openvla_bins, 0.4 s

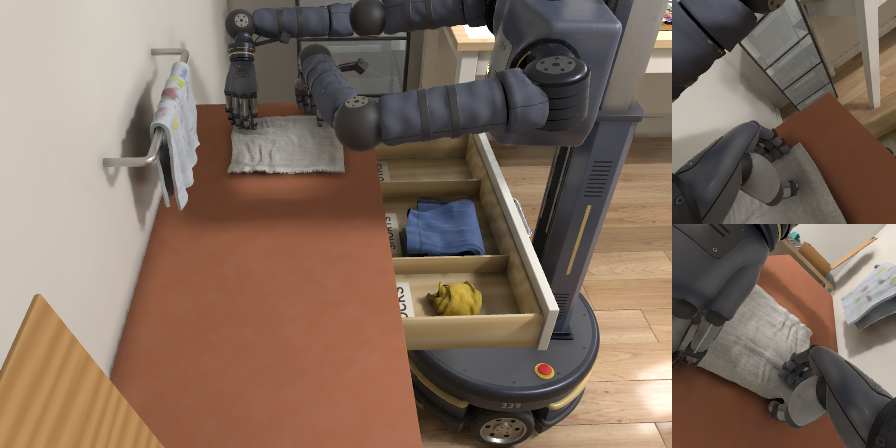R -203 -252 1547, 0 80 61, 7 60 -79, 36, tips 15 22 125, 21 72 125, 4 72 125, -13 73 121, -28 74 109. L -42 -264 1562, 0 76 65, 12 64 -75, 36, tips 15 -21 124, 21 -72 125, 4 -72 125, -12 -73 122, -27 -75 109. Base. Camera 1550, 0 -77 -63

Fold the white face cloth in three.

128 129 129 118 128 128 66 128 132 128 128 124 128 128 124 128 128 125 128 128 124 128 128 128 128 128 128 128 71 128 124 128 128 132 127 128 133 128 128 132 128 128 132 128 128 128 128
